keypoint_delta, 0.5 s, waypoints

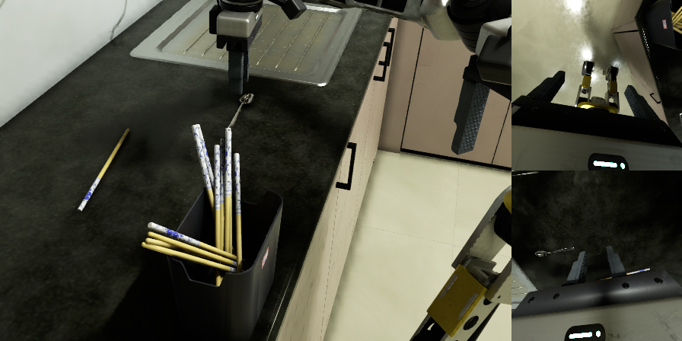R -21 439 851, -3 100 -2, -19 -3 -98, 35. L 227 301 414, 0 100 0, -46 0 89, 110. Camera 596, 1 59 81, 100 -1 0

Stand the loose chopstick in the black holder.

R425520472509502488471498504 L524500456500500500500500500
